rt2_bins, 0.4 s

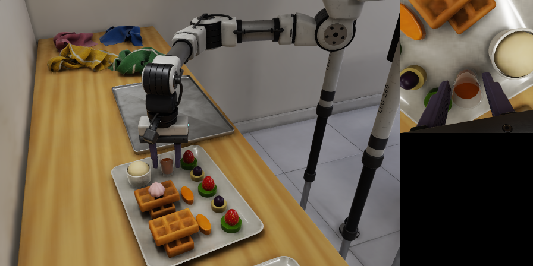R 757 225 40, 0 0 -100, 98 -18 0, 44. Base. Camera 799 929 583, -15 -82 -55, -98 19 -2

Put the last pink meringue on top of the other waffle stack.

0 129 118 166 128 128 128 153 128 128 128
